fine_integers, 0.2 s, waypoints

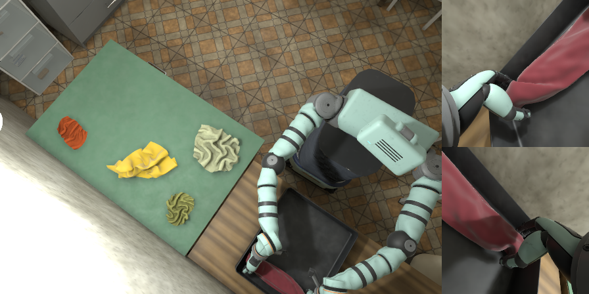R 826 -130 6, 0 0 -100, 100 -3 0, 48, tips 13 9 105, 18 70 106, 3 70 105. L 829 106 6, 0 0 -100, -100 2 0, 48, tips 13 -9 104, 18 -70 106, 4 -69 105. Base. Camera 755 -311 1245, -20 -15 -97, -55 83 -1
82610,-12958,587,22483,21919,36,4840,1266,876,10467,1814,6992,10574,320,6959,10542,82920,10645,612,-21997,22372,12,4766,1270,-894,10444,1756,-6989,10563,351,-6850,10494,0,0,0

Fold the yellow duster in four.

82544,-13046,646,22479,21925,30,4812,1277,871,10470,1817,7052,10535,318,6972,10518,82799,10727,668,-22003,22371,5,4789,1288,-914,10472,1778,-6951,10555,343,-6937,10483,2,9,-1
